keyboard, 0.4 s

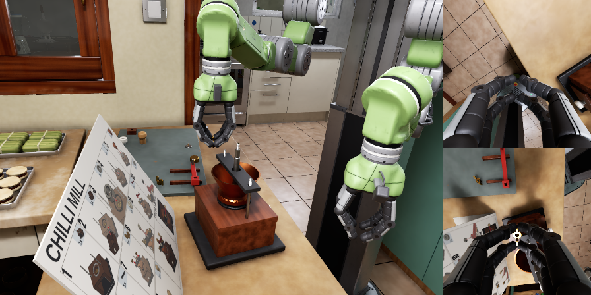R -6 285 673, 0 100 1, 99 0 10, 0, tips 18 -7 147, 18 8 147, -18 7 146, -18 -8 146. L 275 374 481, 0 100 0, -94 0 33, 4, tips 18 10 147, 18 -10 147, -18 -10 147, -18 10 147. Base. Camera 490, 2 42 91, 100 -5 0

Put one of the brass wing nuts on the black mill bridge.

R> d25 r8 s37 L> s1 x1
